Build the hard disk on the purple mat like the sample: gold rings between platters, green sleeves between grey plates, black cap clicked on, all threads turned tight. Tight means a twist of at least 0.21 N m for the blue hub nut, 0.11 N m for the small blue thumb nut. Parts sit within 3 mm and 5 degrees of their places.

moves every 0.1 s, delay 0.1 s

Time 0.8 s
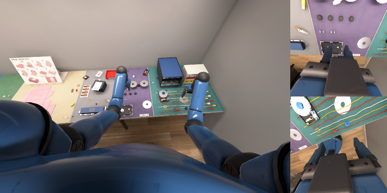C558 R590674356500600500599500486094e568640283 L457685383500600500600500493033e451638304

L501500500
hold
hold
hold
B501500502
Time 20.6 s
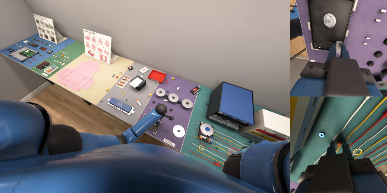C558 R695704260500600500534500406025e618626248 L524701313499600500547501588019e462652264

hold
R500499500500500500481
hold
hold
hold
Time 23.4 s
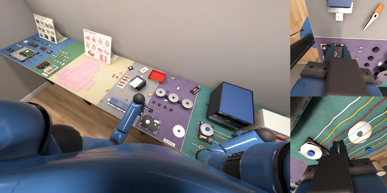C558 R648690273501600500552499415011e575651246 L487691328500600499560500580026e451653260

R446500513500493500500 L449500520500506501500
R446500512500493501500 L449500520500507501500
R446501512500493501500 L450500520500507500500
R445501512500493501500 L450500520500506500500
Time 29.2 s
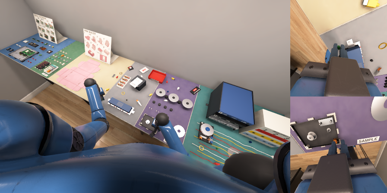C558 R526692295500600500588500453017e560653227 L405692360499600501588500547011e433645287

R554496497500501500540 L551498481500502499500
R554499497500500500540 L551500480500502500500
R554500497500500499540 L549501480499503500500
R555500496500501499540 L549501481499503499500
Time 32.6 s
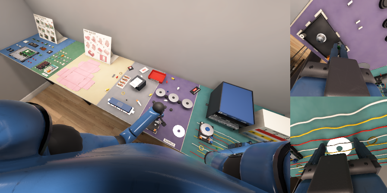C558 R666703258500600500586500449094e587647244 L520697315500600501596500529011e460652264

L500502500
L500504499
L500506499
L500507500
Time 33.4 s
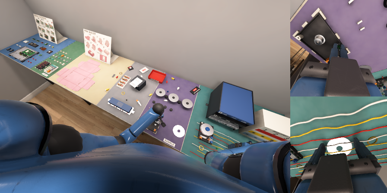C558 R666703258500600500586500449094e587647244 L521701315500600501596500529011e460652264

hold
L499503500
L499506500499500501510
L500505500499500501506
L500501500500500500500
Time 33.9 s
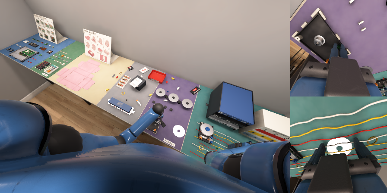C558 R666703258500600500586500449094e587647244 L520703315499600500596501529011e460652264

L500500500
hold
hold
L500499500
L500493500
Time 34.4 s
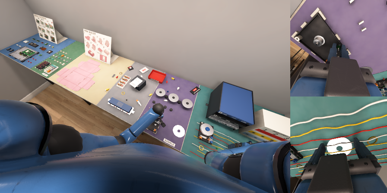C558 R666703258500600500586500449094e587647244 L520703315500600500596500529017e460652264

L500486500
L499481501
L495479503500501500500
L483481511500504500500
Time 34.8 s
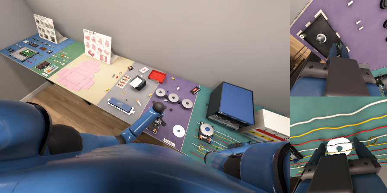C558 R666703258500600500586500449094e587647244 L519695316500600500596500528017e460652264

L471484520500507500513
L463490525500508500500
L460496527500509500500
L458499528500509501500
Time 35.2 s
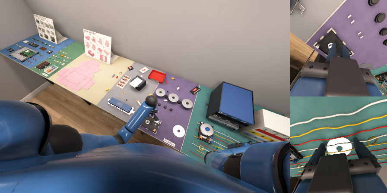C558 R666703258500600500586500449094e587647244 L505690326501600500599499517030e457652265

L458500528500509501500
L459500528500509500500
L459500528500509500500
L459500529501510501500
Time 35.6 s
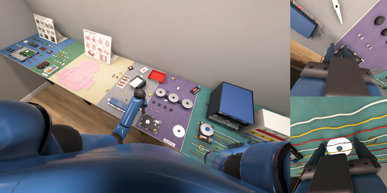C558 R666703258500600500586500449094e587647244 L487690338501600499600499503030e454652268

L459500529501510501500
L459500528500509501500
L461500527500508501500
L468500521501507500500
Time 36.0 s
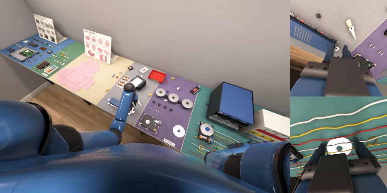C558 R666703258500600500586500449094e587647244 L471690349500600500600500491030e453651273

L477500515501505500500
R500500500 L489500508
L497499502500501501500
L500499500
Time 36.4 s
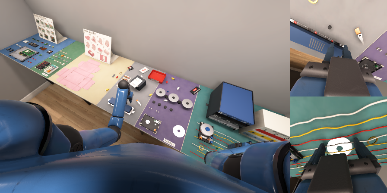C558 R666703258500600500586500449094e587647244 L463691355500600500599500485030e451650278

hold
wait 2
R500499500500500500460
R500500500500500500460
R500500500500500500460
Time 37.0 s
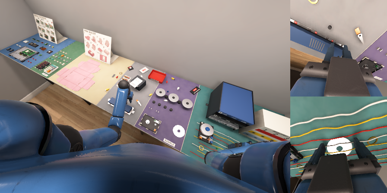C558 R666703259500600500586500449094e587647244 L463690355500600500599500484030e451650278

hold
R500500500500500500460
R500500500500500500473
hold
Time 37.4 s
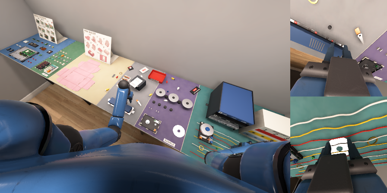C558 R666703259500600500586500449054e587647244 L463690355500600500599500484030e451650278

hold
hold
hold
R500499499500500500540
R499499499500500500540
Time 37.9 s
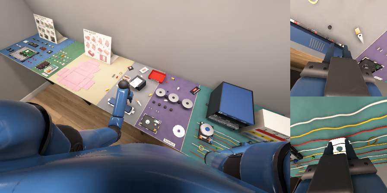C558 R666703259500600500586500449040e587647244 L463690355500600500599500484030e451650278

R499500500500500500540
R500500500500500500540
R500500500500500500540
R500500500500500500540
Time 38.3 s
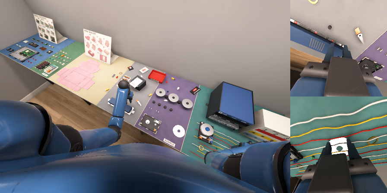C558 R666703258500600500586500449065e587647244 L463690355500600500599500484030e451650278

R500500500500500500529
hold
hold
hold
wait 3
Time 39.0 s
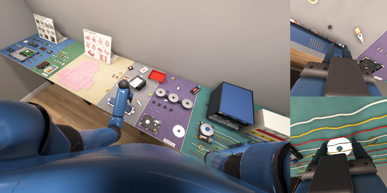C558 R666703258500600500586500449080e587647244 L463690355500600500599500484030e451650278

hold
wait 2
R500499500500500500460
R500499500500500500460
R500500500500500500460
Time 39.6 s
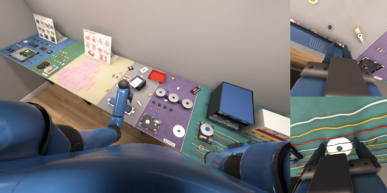C558 R666703258500600500586500449093e587647244 L463690355500600500599500484030e451650278

R500500500500500500460
R500500500500500500469
hold
hold
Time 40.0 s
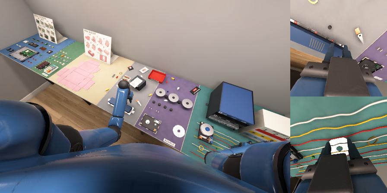C558 R666703259500600500586500449048e587647244 L463690355500600500599500484030e451650278

hold
R500499500500500500540
R500499500500500500540
R500500500500500500540
R500500500500500500540
R500500500500500500540
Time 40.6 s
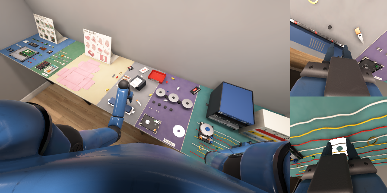C558 R666703259500600500586500449061e587647244 L463690355500600500599500484030e451650278

hold
hold
hold
hold
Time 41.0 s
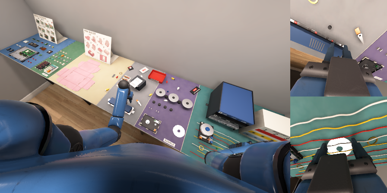C558 R666703259500600500586500449080e587647244 L463690355500600500599500484030e451650278

hold
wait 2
R500500499500500500460
R500499499500500500460
R500499500500500500460
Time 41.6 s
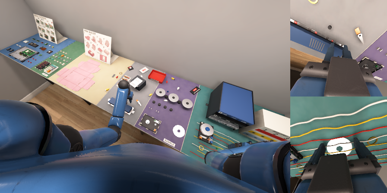C558 R666703258500600500586500449093e587647244 L463690355500600500599500484030e451650278

R500500500500500499460
R500500500500500499467
hold
hold
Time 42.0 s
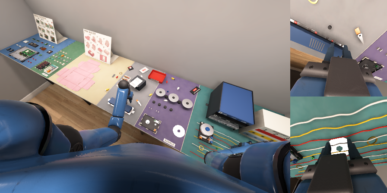C558 R666703258501600500586499449050e587647244 L463690355500600500599500484030e451650278

hold
R500500500500500501540
R500500500500500500540
R500500500500500500540
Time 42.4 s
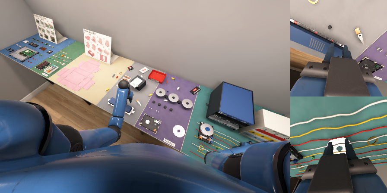C558 R666703258500600500586500449040e587647244 L463690355500600500599500484030e451650278

R499500500500500500540
R500499500500500500540
R500499500500500500536
hold
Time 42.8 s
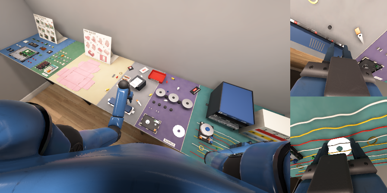C558 R666703259500600500586500449079e587647244 L463690355500600500599500484030e451650278

hold
hold
hold
hold
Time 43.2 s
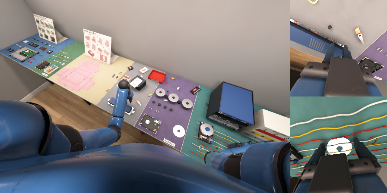C558 R666703259500600500586500449094e587647244 L463690355500600500599500484030e451650278

hold
R500500500500500500460
R500500500500500500460
R500500500500500500460
hold
R500500499500500500460
R500500499500500500473
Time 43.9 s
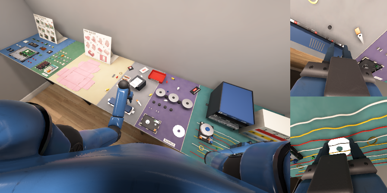C558 R666703259500600500586500449060e587647244 L463690355500600500599500484030e451650278

hold
hold
R499499500500500500540
R499499500500500500540
R500500500500500500540
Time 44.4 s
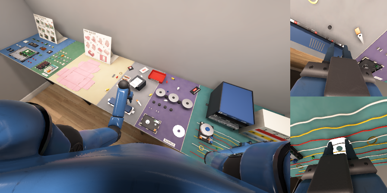C558 R666703258500600500586500449040e587647244 L463690355500600500599500484030e451650278

R500500500500500500540
R500500500500500500540
R500500500500500500536
hold
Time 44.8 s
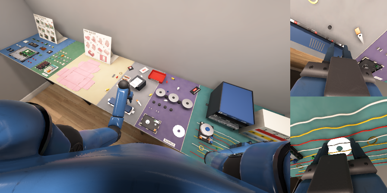C558 R666703258500600500586500449079e587647244 L463690355500600500599500484030e451650278

R500499500
hold
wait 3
R500500500500500500460
R500500500500500500460
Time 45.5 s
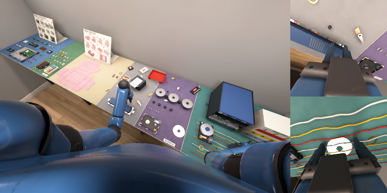C558 R666703258500600500586500449094e587647244 L463690355500600500599500484030e451650278

R500500500500500500460
R500500500500500500460
R500499500500500500467
hold
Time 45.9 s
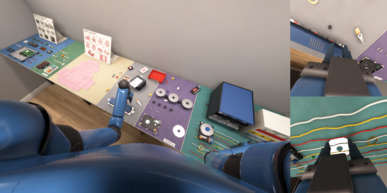C558 R666703259500600500586500449051e587647244 L463690355500600500599500484030e451650278

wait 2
R500500500500500500540
R500500500500500500540
R500500500500500500540
R500500500500500500540
R500500500500500500540
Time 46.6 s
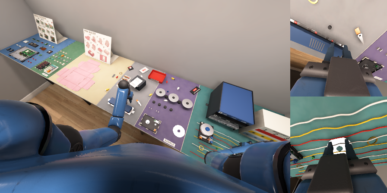C558 R666703259500600500586500449043e587647244 L463690355500600500599500484030e451650278

R500500499500500500540
R500499499500500500529
hold
hold
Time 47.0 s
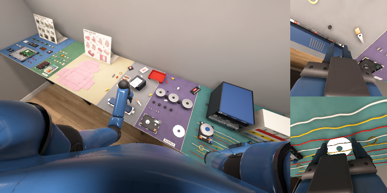C558 R666702258500600500586500449080e587647244 L463690355500600500599500484030e451650278

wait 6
R500500500500500500460
R500500500500500500460
R500500500500500500460
hold
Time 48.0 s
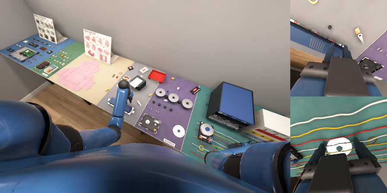C558 R666703258500600500586500449094e587647244 L463690355500600500599500484030e451650278

R500500500500500500460
R500500500500500500464
hold
hold
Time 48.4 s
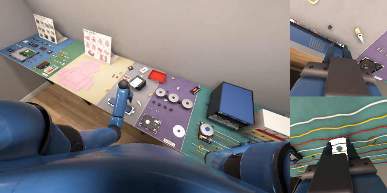C558 R666703258500600500586500449039e587647244 L463690355500600500599500484030e451650278

R499499500500500500540
R499499500500500500540
R500500500500500500540
R500500500501500500540
R500500500501500500539
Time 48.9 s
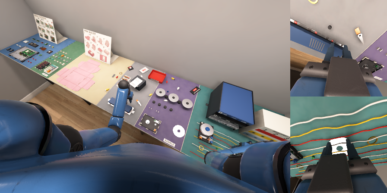C558 R666703258500600500586500449055e587647244 L463690355500600500599500484030e451650278

hold
hold
hold
hold
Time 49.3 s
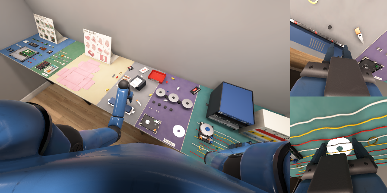C558 R666703259500600500586500449094e587647244 L463690355500600500599500484030e451650278

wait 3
R500499500500500500460
R500499500500500500460
R500500500500500500460
R500500500500500500460
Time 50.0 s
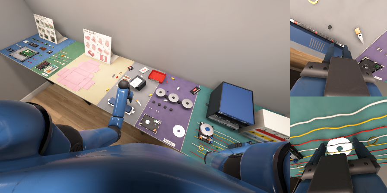C558 R666703259500600500586500449084e587647244 L463690355500600500599500484030e451650278

R500500500500500500470
hold
hold
hold
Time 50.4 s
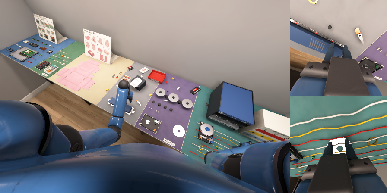C558 R666703259500600500586500449040e587647244 L463690355500600500599500484030e451650278

R500499499500500500540
R500499499500500500540
R500500500500500500540
R500500500500500500540
R500500500500500500540
R500500500500500500533
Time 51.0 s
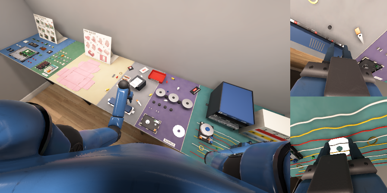C558 R666703258500600500586500449068e587647244 L463690355500600500599500484030e451650278

hold
hold
hold
hold
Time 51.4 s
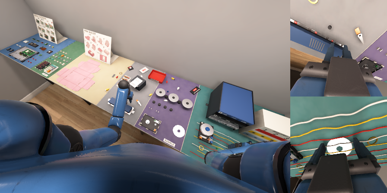C558 R666703258500600500586500449094e587647244 L463690355500600500599500484030e451650278

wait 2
R500499500500500500460
R500499500500500500460
R500500500500500500460
R500500500500500500460
R500500500500500500466
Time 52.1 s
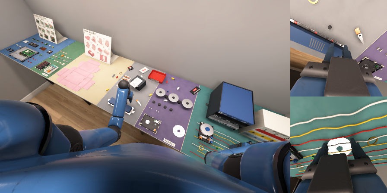C558 R666703259500600500586500449067e587647244 L463690355500600500599500484030e451650278

hold
hold
hold
R500499500500501500540
R500499500500501500540
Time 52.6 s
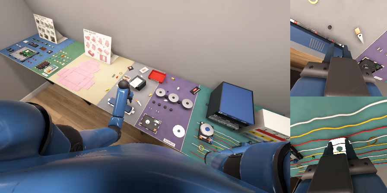C558 R666703259500600500586500449040e587647244 L463690355500600500599500484030e451650278

R500500500500500500540
R499500499500499500540
R499500499500500500540
R500500500500500500528
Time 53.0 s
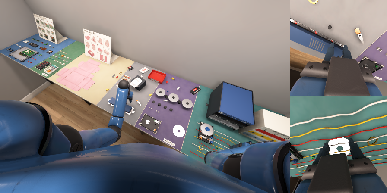C558 R666703258500600500586500449073e587647244 L463690355500600500599500484030e451650278

hold
hold
hold
hold
